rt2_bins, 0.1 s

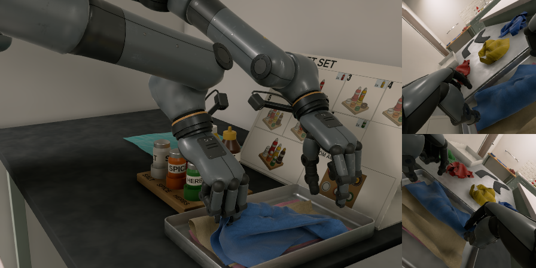R 581 17 60, -4 8 -100, 81 -58 -8, 0, tips 16 42 122, 24 54 123, 6 45 63, -14 43 56. L 736 125 81, 10 -9 -99, -72 68 -13, 35, tips 17 -11 123, 27 -81 125, 6 -44 75, -13 -41 66. Base. Camera 749 -626 390, -29 91 -28, 95 31 1

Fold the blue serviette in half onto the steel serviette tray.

0 128 128 128 128 128 128 255 128 128 128 128 128 128 128 128 128 128 128 128 130 127 125 125 125 122 158 128 128 128 128 128 128 128 128 128 128 128 128 128 128 128
